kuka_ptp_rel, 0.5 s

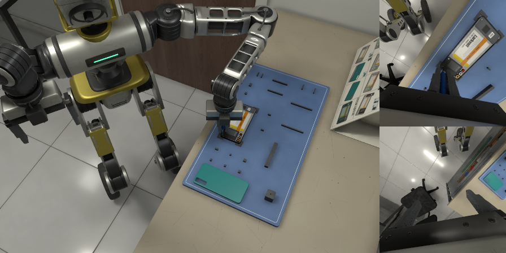R joints 155 36 -120 94 -41 101 -131, 359 -183 381, 0 0 -100, 0 100 0, 110. L joints 76 72 -81 127 -96 90 -151, 342 278 62, 0 0 -100, 43 90 0, 12. Torso joints 344. Base. Camera 910 -45 1059, -52 19 -83, 40 92 -4

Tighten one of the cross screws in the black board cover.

R: PTP_REL {A1 0.07, A2 -0.04, A3 0.04, A4 -0.08, A5 0.06, A6 0.10, A7 0.00}
L: PTP_REL {A1 2.30, A2 0.11, A3 -1.34, A4 -0.18, A5 1.24, A6 0.15, A7 30.84}
L: GRIP(9.3)
